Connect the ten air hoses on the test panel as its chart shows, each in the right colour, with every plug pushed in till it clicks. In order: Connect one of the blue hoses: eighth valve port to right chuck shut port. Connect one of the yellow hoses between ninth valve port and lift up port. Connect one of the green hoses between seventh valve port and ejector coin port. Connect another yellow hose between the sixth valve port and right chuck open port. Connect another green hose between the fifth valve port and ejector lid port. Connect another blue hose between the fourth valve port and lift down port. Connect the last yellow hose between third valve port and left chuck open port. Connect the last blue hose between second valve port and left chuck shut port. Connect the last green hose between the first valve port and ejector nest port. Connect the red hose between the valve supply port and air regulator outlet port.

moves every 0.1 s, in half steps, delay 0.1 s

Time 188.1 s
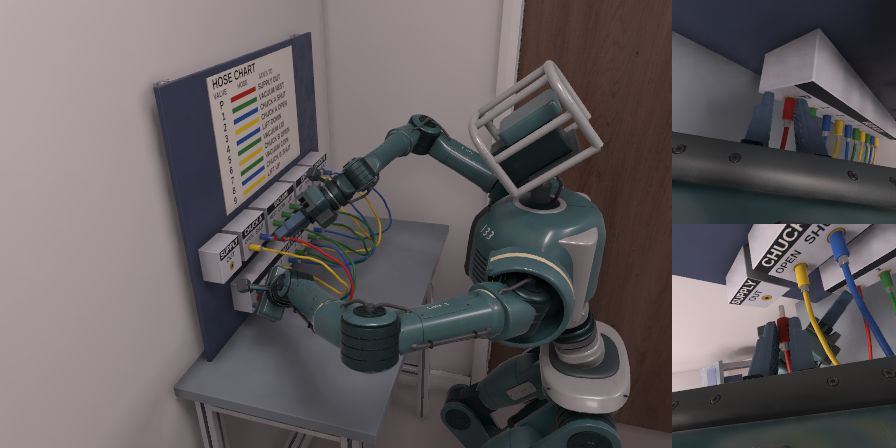C526 R457632503419553475524569568013e544601578 L442672506451557566528438574022e505623407

R453526418 L477510409
R458532442 L473504412
R465534471 L468498423
R475524493 L476498450498502499500
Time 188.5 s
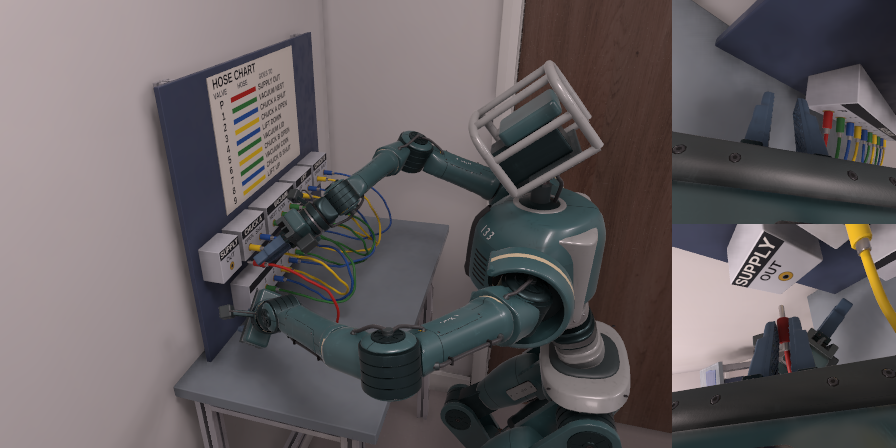C526 R448639490419553475524569568013e538606564 L436673488451556566528438573022e511627397

hold
R500502500498500499500
hold
L500500500
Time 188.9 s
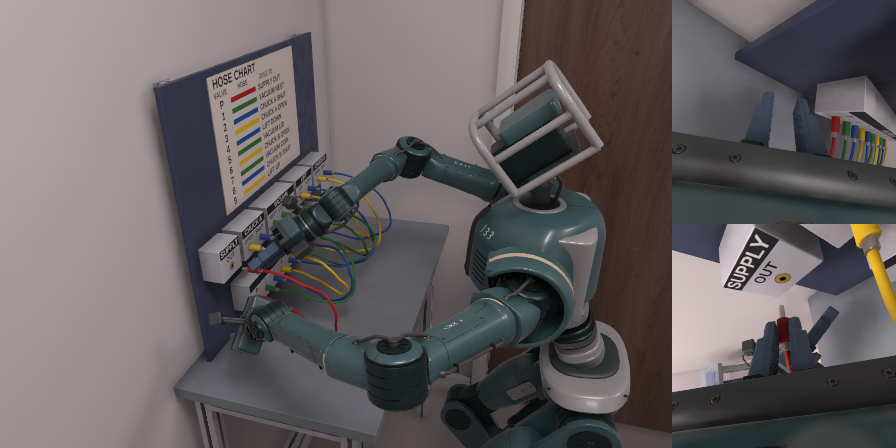C526 R447640490419553475524570568013e537608563 L435673486451557566528438574022e512628396

hold
hold
hold
R490502509
R481502518
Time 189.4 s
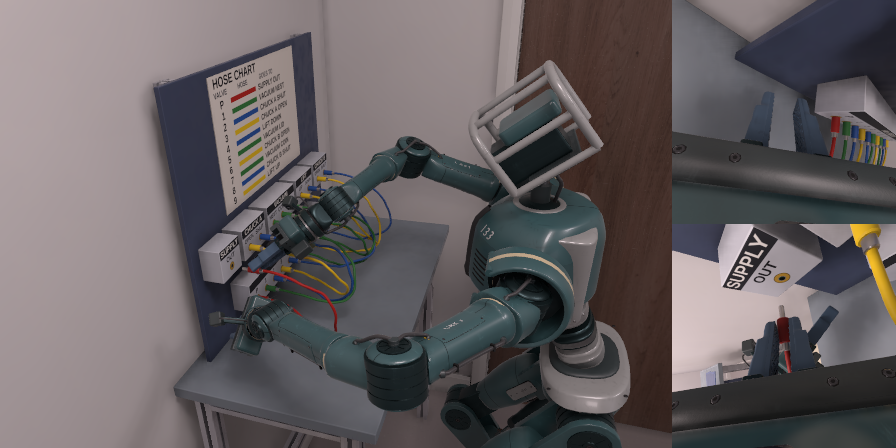C526 R447640490419553475524569568013e537608563 L435673486451557566528438574022e512628396

R476504520
R474502515
R474502510
R476500509501500503500
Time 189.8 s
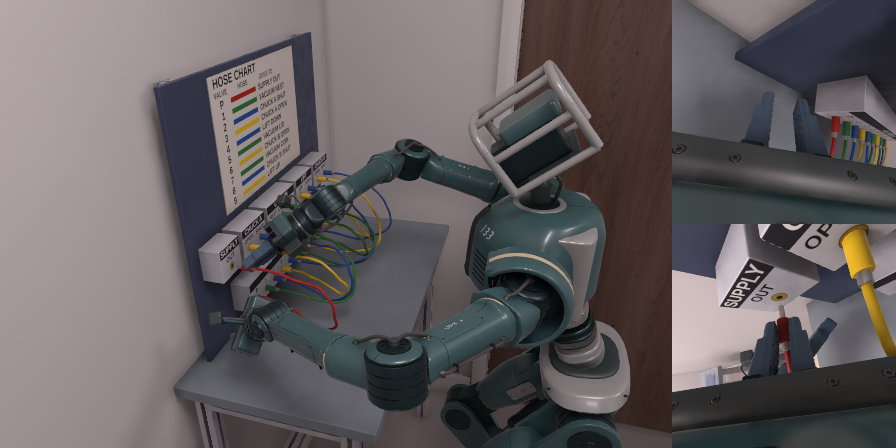C526 R441641494419553475524569568013e536610563 L435673486451557566528438574022e512628396

R475498511
R474498515501502503500
R470498519500506504500
R469496526501506507500
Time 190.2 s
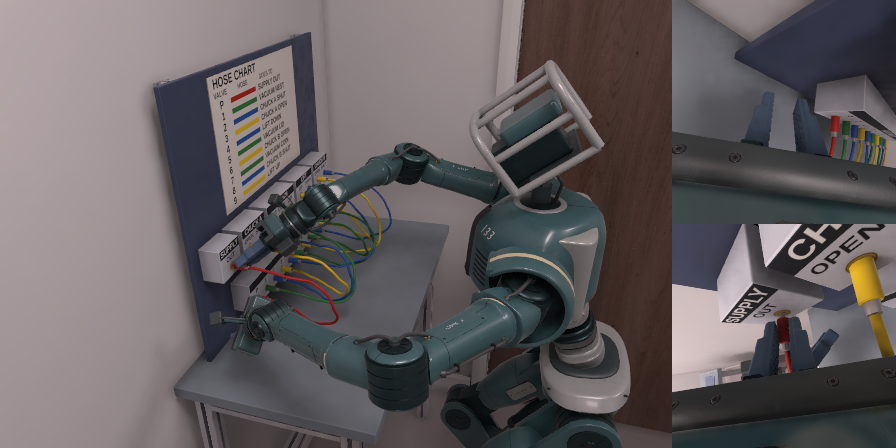C526 R438641495419553475524569568013e535612562 L435673485451557566528438574022e512628396

R463494530501508507500
R464494532501508507500
R467494531
R468494528
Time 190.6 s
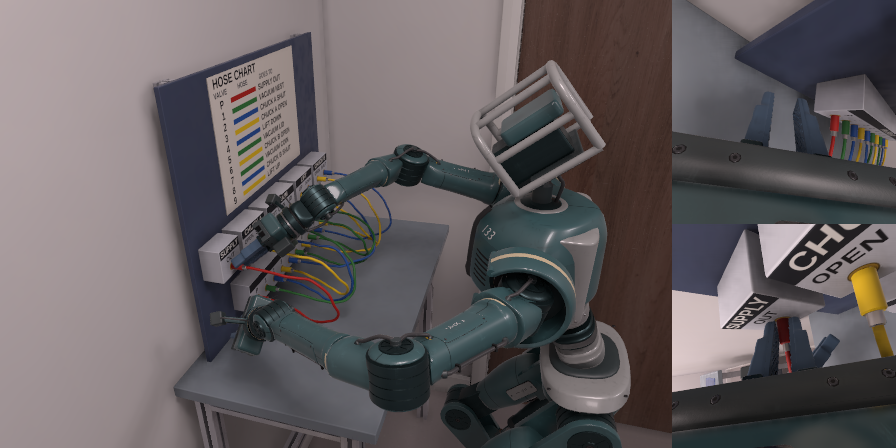C526 R437641496418552475523569568013e535613562 L435672485451557566528438574022e512628396

R479496517501506503500
R491498505500502500500
R493498501
hold
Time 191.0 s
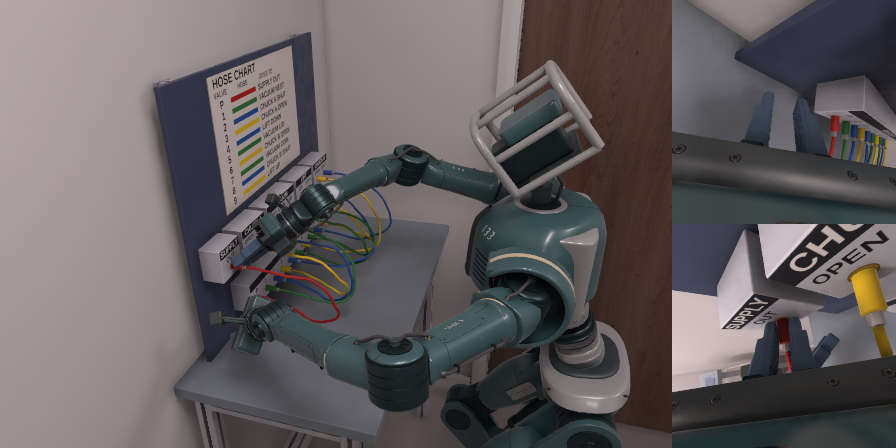C526 R437641496419553475524569568013e535612562 L435673486451557566528438574022e512628396

hold
R498502499500500500500
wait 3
R500500500
hold
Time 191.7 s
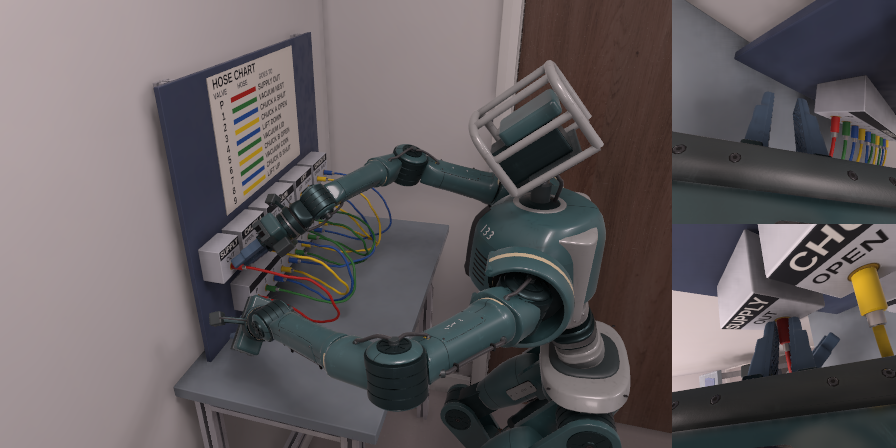C526 R437641496419553475524569568013e535612562 L435673486451557566528438574022e512628396

hold
hold
R500500500500500500510
hold
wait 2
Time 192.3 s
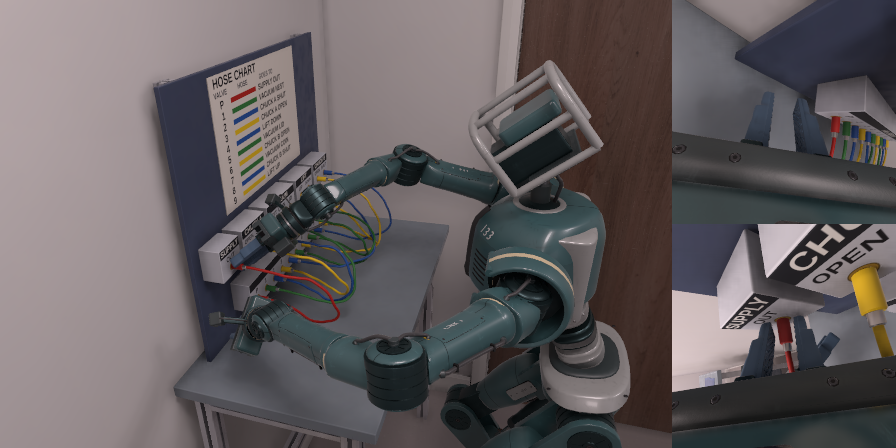C526 R437641496419553475524569568023e535612562 L435673486451557566528438574022e512628396

hold
R504492506 L508500486497500501500
R511478516 L520500465493500501500
R522464514 L530498446490500502500
R533456499 L536498437489500504500
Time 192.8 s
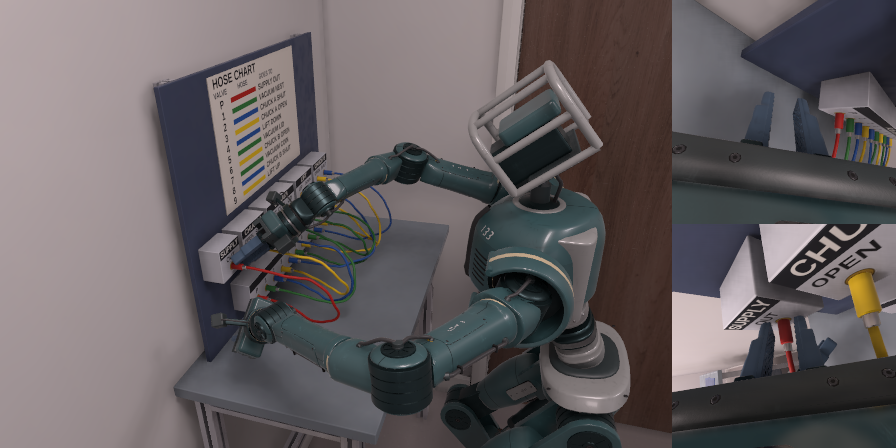C526 R439637498419553475524569568023e537609565 L439673479451559564529442576022e517628391

R547452497503500499500 L539500432487498505500
R564450508508500497500 L540500430485498504500
R578450526515500496500 L540500428485500504500
R589454537518500493540 L541500426485500504540
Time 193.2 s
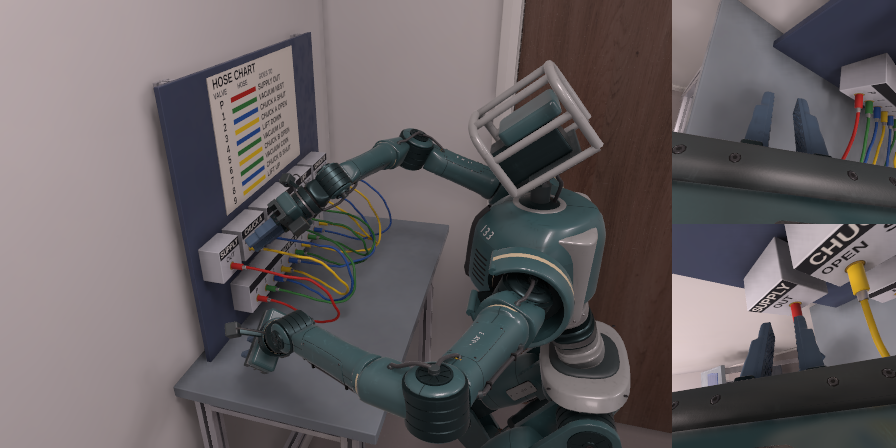C526 R452626499420555478525565572023e542600571 L447673464448563557530451582022e529631381

R593458543521500492540 L541500426485500504540
R595460548524500491540 L540498430485500504540
R593464552526500492538 L537500435488500503537
R589468550526500492500 L535500441488500503500
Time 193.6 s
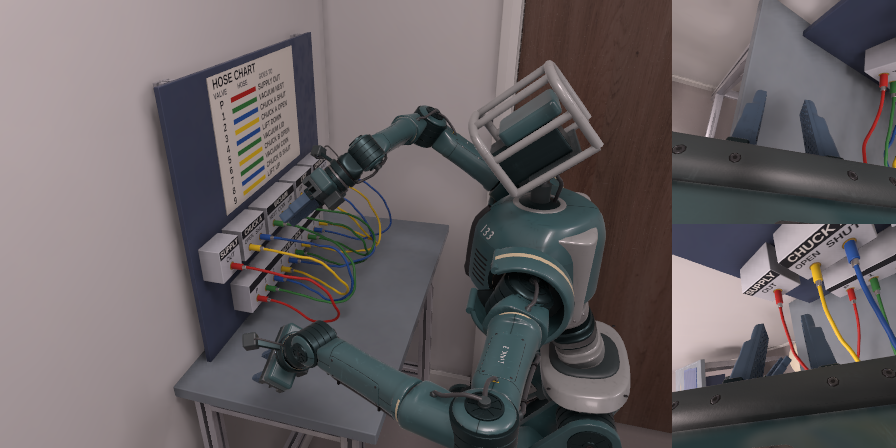C526 R470618508422561486528553580046e553589580 L454673451446567551532460586046e543637373

R581474549524500491500 L530500447489500504500
R573476543519500491500 L525498454490500502500
R550484531514500493500 L516500468
R520494513
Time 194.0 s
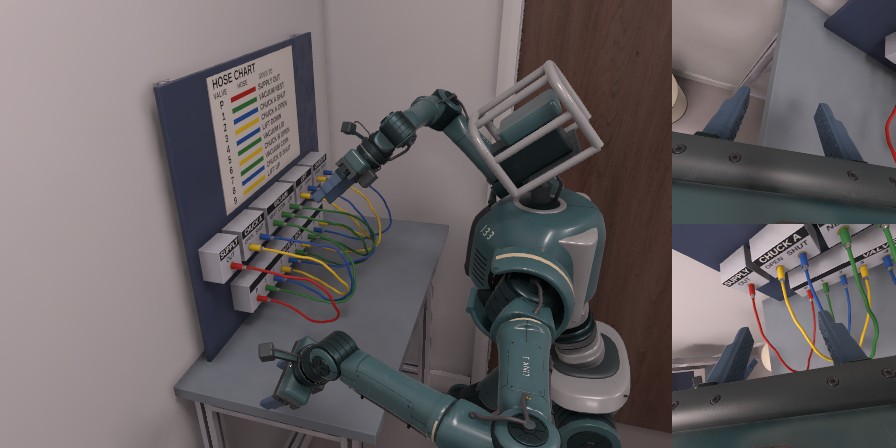C526 R487612517426567496530538587070e561584586 L461673439444569546533467589070e552641371

R503500503 L501502498
hold
hold
hold
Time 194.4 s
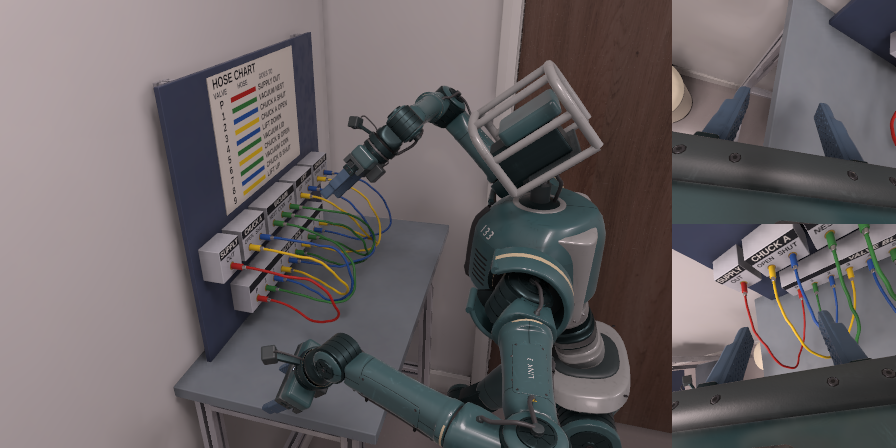C526 R488612518427568497530537588070e562584586 L461673439444569546532467589070e552641371

hold
hold
hold
hold
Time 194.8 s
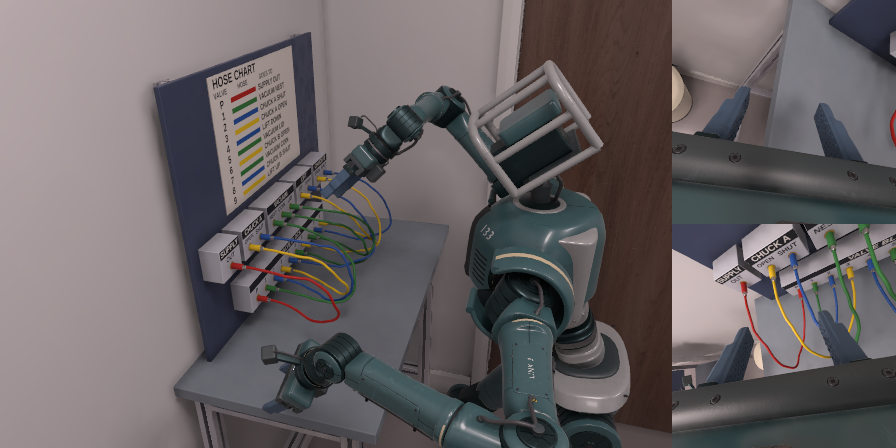C526 R488612518427568497531537588070e561584586 L461673439444569546532467589070e552641371

hold
hold
hold
hold
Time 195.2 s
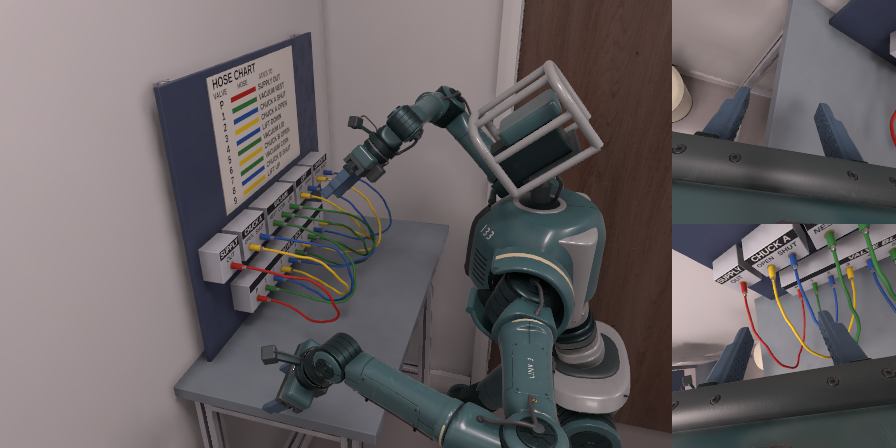C526 R488612518427568497531537588070e561584586 L461673439444569546532467589070e552641371

done
